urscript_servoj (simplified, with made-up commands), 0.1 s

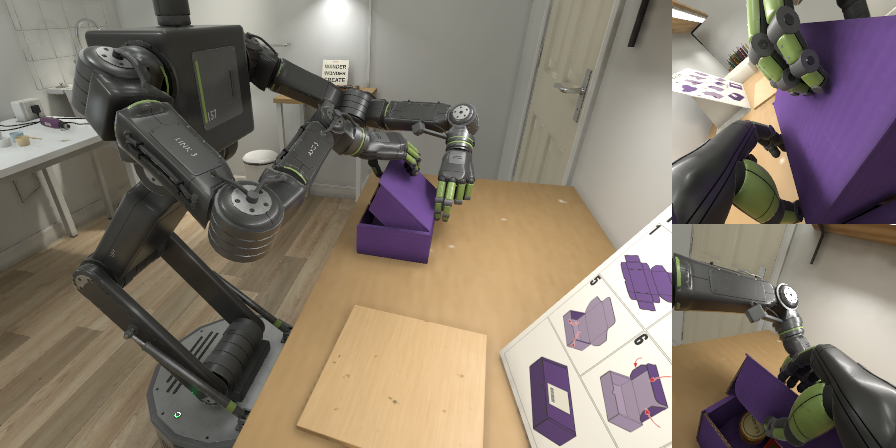R joints 59 23 -77 116 15 -62 77, 458 98 919, 21 45 -87, 86 33 38, 45, tips 17 16 125, 21 76 126, 4 76 125, -13 77 122, -27 79 109. L joints 61 19 -48 50 95 -81 -75, 572 94 833, -4 -17 -98, 3 98 -17, 63, tips 15 -8 124, 23 -86 125, 6 -86 125, -10 -40 67, -21 -39 60. Torso joints 382. Base. Camera 545 -741 1241, -23 84 -48, 97 26 -1
right: servoj([1.0347, 0.3952, -1.3407, 2.0306, 0.2682, -1.0767, 1.3450])
right: rq_move(134)
right: set_thumb([0.017, 0.016, 0.125])
right: set_index([0.021, 0.076, 0.126])
right: set_middle([0.004, 0.076, 0.125])
right: set_ring([-0.013, 0.077, 0.122])
right: set_little([-0.027, 0.079, 0.109])
left: servoj([1.0650, 0.3349, -0.8401, 0.8660, 1.6556, -1.4179, -1.3072])
left: rq_move(86)
left: set_thumb([0.015, -0.008, 0.124])
left: set_index([0.023, -0.086, 0.125])
left: set_middle([0.006, -0.086, 0.125])
left: set_ring([-0.010, -0.040, 0.067])
left: set_little([-0.021, -0.039, 0.060])
set_torso([0.382])
set_base([0.000, 0.000, 0.0000])

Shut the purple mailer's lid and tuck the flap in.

right: servoj([1.0393, 0.3854, -1.3452, 2.0008, 0.3062, -1.0839, 1.3302])
right: rq_move(140)
right: set_thumb([0.013, 0.018, 0.124])
right: set_middle([0.004, 0.077, 0.125])
left: servoj([1.0645, 0.3355, -0.8403, 0.8680, 1.6558, -1.4183, -1.3076])
left: set_thumb([0.014, -0.007, 0.124])
left: set_index([0.024, -0.088, 0.125])
left: set_ring([-0.010, -0.040, 0.066])
set_base([0.000, 0.000, -0.0001])
